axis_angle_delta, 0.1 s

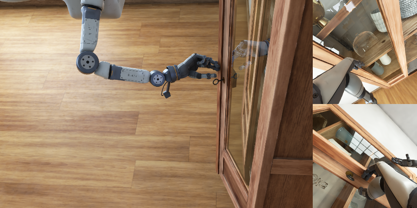R 490 -314 926, 97 -24 0, 24 97 0, 26, tips 15 26 125, 23 68 125, 6 67 125, -10 40 66, -22 39 60. L 531 -6 1142, 0 0 -100, -100 0 0, 96, tips 15 12 123, 21 -106 124, 4 -106 125, -13 -107 122, -28 -104 102. Camera 494 -1437 1999, -14 66 -74, 99 11 -10

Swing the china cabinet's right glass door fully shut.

right position: 3.2 1.5 0.0; rotation: 0.28 0.77 0.57 0.2; thumb: 0.0 0.0 0.0; index: 0.1 0.0 0.0; middle: 0.0 0.0 0.0; ring: 0.0 0.0 0.0; little: 0.0 0.0 0.0
left position: 0.0 0.0 0.0
